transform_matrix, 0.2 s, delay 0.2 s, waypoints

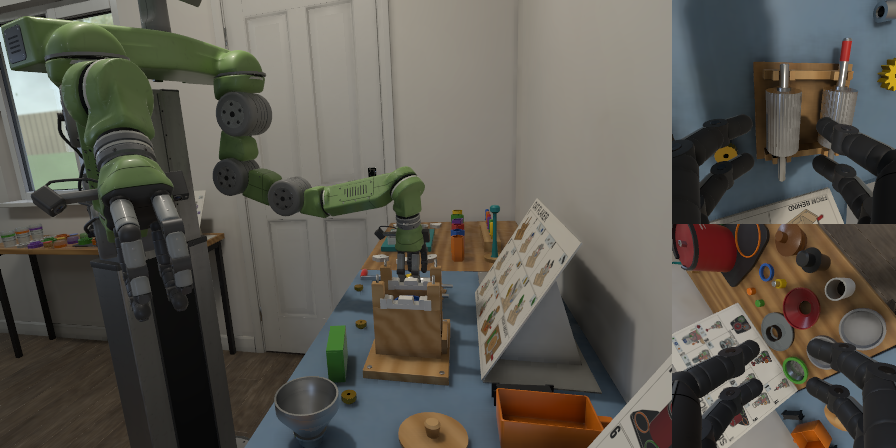R 510 -430 324, 52 -27 -81, -71 39 -59, 38, tips 18 -27 147, 18 27 146, -18 27 146, -18 -27 146. L 492 320 84, -3 24 -97, -11 96 24, 52, tips 18 34 146, 18 -34 147, -18 -34 147, -18 34 146. Base. Camera 862 -671 466, -50 84 -21, 86 50 -8
right matrix: -0.474 -0.712 0.518 0.510 -0.881 0.387 -0.274 -0.430 -0.006 -0.586 -0.811 0.324; gripper: 0.038; thumb: 0.018 -0.027 0.147; index: 0.018 0.027 0.146; middle: -0.018 0.027 0.146; ring: -0.018 -0.027 0.146
left matrix: -0.993 -0.113 -0.026 0.492 -0.116 0.964 0.239 0.320 -0.003 0.241 -0.971 0.084; gripper: 0.052; thumb: 0.018 0.034 0.146; index: 0.018 -0.034 0.147; middle: -0.018 -0.034 0.147; ring: -0.018 0.034 0.146
base: 0.000 0.000 0.000

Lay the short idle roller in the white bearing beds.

right matrix: -0.474 -0.711 0.519 0.509 -0.880 0.387 -0.273 -0.430 -0.006 -0.586 -0.810 0.325
left matrix: -0.993 -0.114 -0.023 0.491 -0.116 0.963 0.242 0.323 -0.005 0.243 -0.970 0.070; index: 0.018 -0.034 0.146; middle: -0.018 -0.034 0.146
